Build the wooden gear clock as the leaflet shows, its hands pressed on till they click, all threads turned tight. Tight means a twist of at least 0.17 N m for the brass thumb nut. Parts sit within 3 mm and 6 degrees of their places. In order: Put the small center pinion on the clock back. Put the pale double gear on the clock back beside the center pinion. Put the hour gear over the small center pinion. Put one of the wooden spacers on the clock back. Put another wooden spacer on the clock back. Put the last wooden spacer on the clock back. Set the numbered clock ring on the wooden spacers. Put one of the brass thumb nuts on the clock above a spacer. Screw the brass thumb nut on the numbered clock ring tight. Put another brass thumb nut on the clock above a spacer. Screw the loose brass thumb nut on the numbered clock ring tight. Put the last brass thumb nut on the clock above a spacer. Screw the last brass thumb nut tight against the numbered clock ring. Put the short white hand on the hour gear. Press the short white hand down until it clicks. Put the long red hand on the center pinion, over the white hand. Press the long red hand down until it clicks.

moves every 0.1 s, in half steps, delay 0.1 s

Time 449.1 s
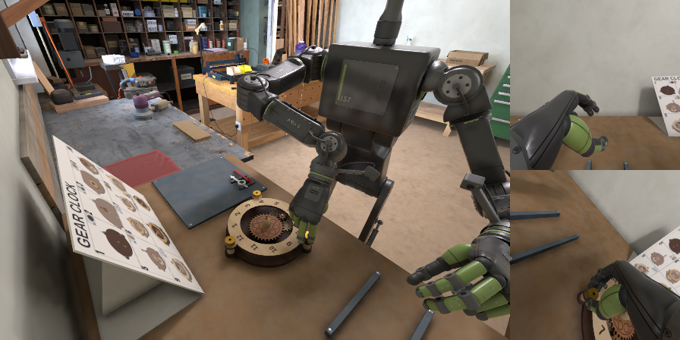C533 R536613351500600501443500418016t515531624i524561625m506563625r490543556l478541551e501548428 L564582300418557494535558574050t515485624i523421626m506421625r490459566l479461559e662598370

hold
R499498506500504500500
hold
hold
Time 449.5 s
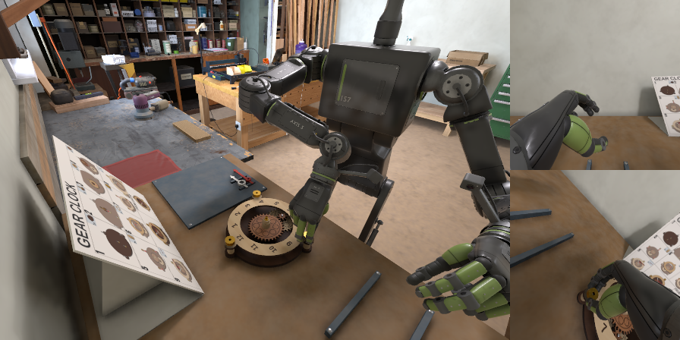C533 R536613351500600500438500421016t515531624i524561625m506563625r490543556l478541551e502549427 L563582300418557494535558574050t515485624i523421626m506421625r490459566l479461559e662598370

R500498503t504519494i497491497m500490496
Rt502507498i499497499m500496499
Rt500499500i500501500m500501500
Rt500497500i501503500m500503500
Rt500496500i500505500m500505500
Rt501494500i500507500m500506500r500500503l500499502
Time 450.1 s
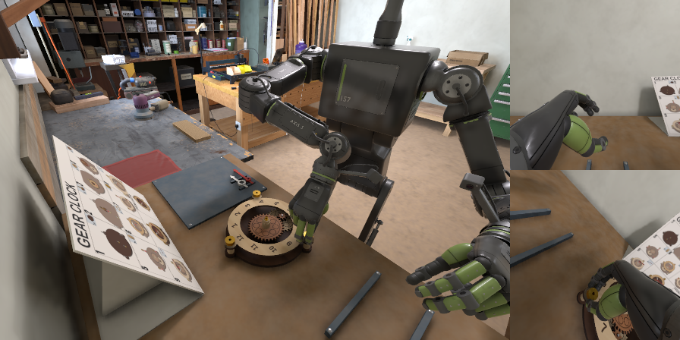C533 R536614351500600501438500421023t514528624i525565625m507567625r490543556l478541551e502549427 L563582300418557494535558574050t515485624i523421626m506421625r490459566l479461559e662598370

Rt501496500m500503500r500499504l500498505
Ri499503500r500498507l500499504
Rr500499504
R498498504498496501500r500501503l501500502
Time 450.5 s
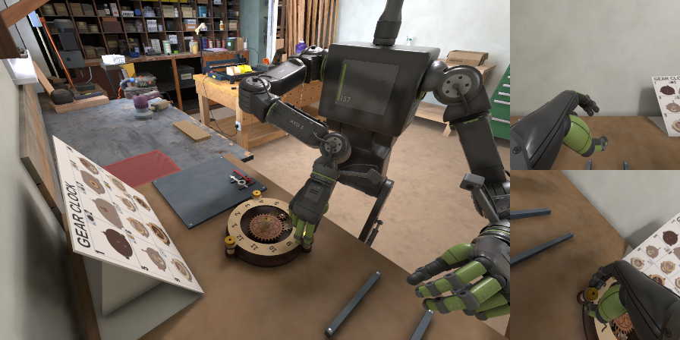C533 R536614351500600501438500421031t515524624i524570625m506570625r490541562l478540556e502549427 L563582300418557494535558574050t515485624i523421626m506421625r490459566l479461559e662598370

R496498505497490500500r500500502
R496498505499478498500r500500502l500500502e484492515
R498498504500462500500l500500502
R500498503500444500500m500501500r500499501
